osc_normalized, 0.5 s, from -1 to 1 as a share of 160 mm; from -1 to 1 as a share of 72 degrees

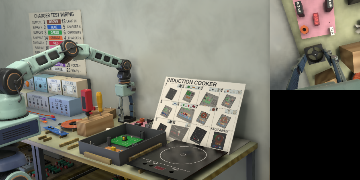R 710 8 32, 0 0 -100, -100 -3 0, 69. Base. Camera -722 -1424 613, 71 67 -21, 68 -73 -7

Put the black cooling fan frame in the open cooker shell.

[-0.139, -0.206, 0.382, 0.000, 0.000, 0.000, 0.07, 0.000, 0.000, 0.000]
